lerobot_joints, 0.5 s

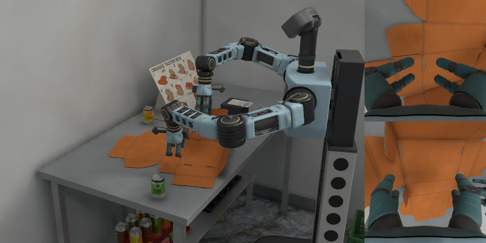R joints 105 35 -99 100 108 -78 -27, 463 -67 159, -1 19 -98, -1 98 19, 112, tips 19 -67 131, 19 66 131, -19 66 131, -19 -66 131. L joints 81 41 -85 83 -83 76 -49, 538 141 64, -1 -31 -95, 1 -95 31, 35, tips 19 25 110, 19 -26 111, -19 -28 113, -19 25 109. Torso joints 615. Base. Camera 163 1829 922, 19 -90 -38, -98 -20 0
{"right_j1.pos": 105.3, "right_j2.pos": 35.0, "right_j3.pos": -99.0, "right_j4.pos": 100.1, "right_j5.pos": 107.5, "right_j6.pos": -78.0, "right_j7.pos": -27.1, "right_grip.pos": 100, "right_thumb_x.pos": 18.9, "right_thumb_y.pos": -66.5, "right_thumb_z.pos": 130.9, "right_index_x.pos": 18.6, "right_index_y.pos": 65.8, "right_index_z.pos": 131.0, "right_middle_x.pos": -18.6, "right_middle_y.pos": 66.0, "right_middle_z.pos": 131.0, "right_ring_x.pos": -18.6, "right_ring_y.pos": -66.1, "right_ring_z.pos": 131.4, "left_j1.pos": 81.0, "left_j2.pos": 40.8, "left_j3.pos": -85.5, "left_j4.pos": 83.5, "left_j5.pos": -82.9, "left_j6.pos": 75.9, "left_j7.pos": -48.7, "left_grip.pos": 31, "left_thumb_x.pos": 18.6, "left_thumb_y.pos": 25.0, "left_thumb_z.pos": 109.5, "left_index_x.pos": 18.6, "left_index_y.pos": -25.8, "left_index_z.pos": 110.5, "left_middle_x.pos": -18.6, "left_middle_y.pos": -27.9, "left_middle_z.pos": 112.7, "left_ring_x.pos": -18.6, "left_ring_y.pos": 24.8, "left_ring_z.pos": 109.2, "t1.pos": 615.2, "forward.pos": 0.0, "left.pos": 0.0, "turn_left.pos": 0.0}

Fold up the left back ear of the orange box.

{"right_j1.pos": 96.5, "right_j2.pos": 18.4, "right_j3.pos": -109.2, "right_j4.pos": 90.5, "right_j5.pos": 95.9, "right_j6.pos": -72.9, "right_j7.pos": -20.2, "right_grip.pos": 100, "right_thumb_x.pos": 19.0, "right_thumb_y.pos": -66.6, "right_thumb_z.pos": 130.9, "right_index_x.pos": 18.6, "right_index_y.pos": 65.3, "right_index_z.pos": 131.2, "right_middle_x.pos": -18.6, "right_middle_y.pos": 66.2, "right_middle_z.pos": 131.0, "right_ring_x.pos": -18.6, "right_ring_y.pos": -67.0, "right_ring_z.pos": 131.1, "left_j1.pos": 73.3, "left_j2.pos": 46.1, "left_j3.pos": -79.4, "left_j4.pos": 72.2, "left_j5.pos": -71.1, "left_j6.pos": 72.2, "left_j7.pos": -70.1, "left_grip.pos": 30, "left_thumb_x.pos": 18.7, "left_thumb_y.pos": 25.5, "left_thumb_z.pos": 109.3, "left_index_x.pos": 18.6, "left_index_y.pos": -24.7, "left_index_z.pos": 109.5, "left_middle_x.pos": -18.6, "left_middle_y.pos": -25.3, "left_middle_z.pos": 109.2, "left_ring_x.pos": -18.6, "left_ring_y.pos": 24.8, "left_ring_z.pos": 110.0, "t1.pos": 615.0, "forward.pos": 0.0, "left.pos": 0.0, "turn_left.pos": 0.0}
